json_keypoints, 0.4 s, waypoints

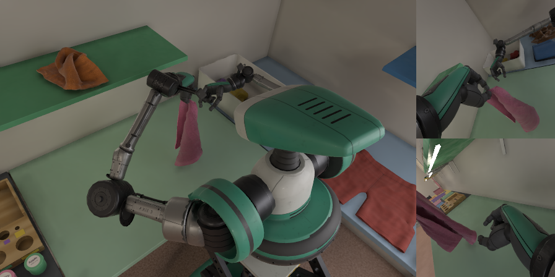R 529 -164 189, -39 78 -49, 89 45 0, 16, tips 15 25 124, 15 68 125, 6 44 75, -10 40 66, -22 39 60. L 455 -1 355, 12 -24 -96, -48 83 -26, 0, tips 17 -40 123, 17 -57 124, 6 -45 63, -10 -43 56, -22 -42 51. Base. Camera -160 515 1015, 48 -50 -72, -65 -76 9
{"right": {"points": [575.9, -257.7, 248.0, 513.2, -172.3, 188.8, 545.1, -156.4, 188.8], "thumb": [15.1, 25.3, 124.0], "index": [15.4, 68.4, 125.2], "middle": [6.5, 43.5, 74.6], "ring": [-9.8, 40.0, 66.3], "little": [-21.5, 39.4, 59.9]}, "left": {"points": [440.4, 27.2, 470.8, 450.2, 7.3, 352.4, 459.8, -9.4, 357.7], "thumb": [16.8, -40.4, 122.6], "index": [16.7, -56.8, 124.4], "middle": [6.1, -45.4, 62.8], "ring": [-9.8, -43.4, 55.7], "little": [-21.7, -41.5, 51.2]}, "base": [0.0, 0.0, 0.000]}

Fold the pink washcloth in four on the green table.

{"right": {"points": [575.8, -257.7, 248.0, 513.3, -172.3, 188.8, 545.0, -156.5, 188.8], "thumb": [14.9, 25.2, 124.0], "index": [15.3, 68.6, 125.2], "ring": [-10.6, 40.1, 66.3], "little": [-21.4, 39.4, 60.1]}, "left": {"points": [440.2, 27.2, 470.8, 449.9, 7.3, 352.5, 459.5, -9.4, 357.8], "thumb": [16.6, -52.6, 117.8], "index": [18.7, -43.4, 119.2], "middle": [6.0, -45.5, 62.8], "ring": [-9.9, -43.7, 55.5], "little": [-21.4, -41.5, 51.2]}, "base": [-0.1, 0.0, 0.000]}
